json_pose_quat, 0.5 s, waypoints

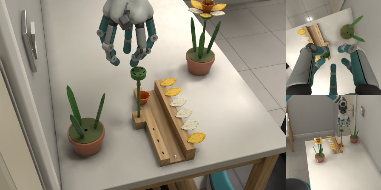R 688 54 244, 11 11 -99, 31 -95 -8, 49, tips 0 -32 147, 31 -10 147, 19 27 146, -19 26 147, -31 -10 147. Base. Camera 822 677 704, -20 -71 -68, -96 27 0
{"arm": {"position": [0.688, 0.054, 0.244], "rotation": [0.048, -0.985, -0.153, -0.063], "gripper": 0.049, "thumb": [0.000, -0.032, 0.147], "index": [0.031, -0.010, 0.147], "middle": [0.019, 0.027, 0.146], "ring": [-0.019, 0.026, 0.147], "little": [-0.031, -0.010, 0.147]}, "base": [0.000, 0.000, 0.000]}

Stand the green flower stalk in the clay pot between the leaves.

{"arm": {"position": [0.660, 0.047, 0.242], "rotation": [-0.015, -0.895, -0.428, -0.122], "middle": [0.019, 0.026, 0.146], "little": [-0.030, -0.010, 0.147]}}
